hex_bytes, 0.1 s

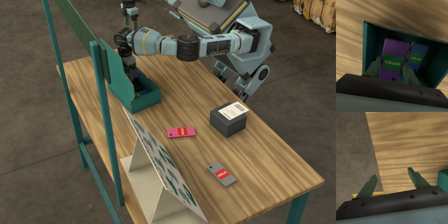R -230 1013 1937, -1 100 0, 54 0 -84, 84. L -225 1079 1565, -1 100 -1, 55 0 -84, 57. Base. Camera 1172, -2 64 77, 100 3 0

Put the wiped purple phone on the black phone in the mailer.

8008008008008008003C08017FF8D980280D7F291B800800800
